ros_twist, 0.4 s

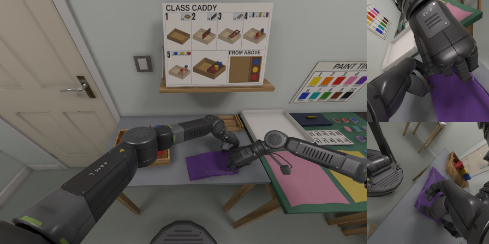R 378 -248 36, 10 3 -99, -15 99 1, 21, tips 15 29 124, 24 65 125, 6 65 125, -10 40 67, -21 39 60. L 468 -235 35, -3 0 -100, -15 99 1, 20, tips 15 -30 124, 23 -64 126, 6 -64 125, -10 -40 66, -22 -39 60. Base. Head 0 42. Camera 94 -4 611, 72 0 -70, 0 -100 0

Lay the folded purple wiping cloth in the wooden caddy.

right_twist: {linear: {x: -0.001, y: 0.001, z: -0.004}, angular: {x: 0.00, y: 0.00, z: 0.00}}
right_gripper: {position: 0.022}
right_thumb: {thumb_x: 0.000, thumb_y: 0.000, thumb_z: 0.000}
right_index: {index_x: 0.000, index_y: 0.000, index_z: 0.000}
right_middle: {middle_x: 0.000, middle_y: 0.000, middle_z: 0.000}
right_ring: {ring_x: 0.000, ring_y: 0.000, ring_z: 0.000}
right_little: {little_x: 0.000, little_y: 0.000, little_z: 0.000}
left_twist: {linear: {x: -0.002, y: 0.001, z: -0.004}, angular: {x: 0.00, y: 0.00, z: 0.00}}
left_gripper: {position: 0.020}
left_thumb: {thumb_x: 0.000, thumb_y: 0.000, thumb_z: 0.000}
left_index: {index_x: 0.000, index_y: 0.000, index_z: 0.000}
left_middle: {middle_x: 0.000, middle_y: 0.000, middle_z: 0.000}
left_ring: {ring_x: 0.000, ring_y: 0.000, ring_z: 0.000}
left_little: {little_x: 0.000, little_y: 0.000, little_z: 0.000}
cmd_vel: {linear: {x: 0.000, y: 0.000}, angular: {z: 0.000}}
head: {pan: 0.00, tilt: 0.00}
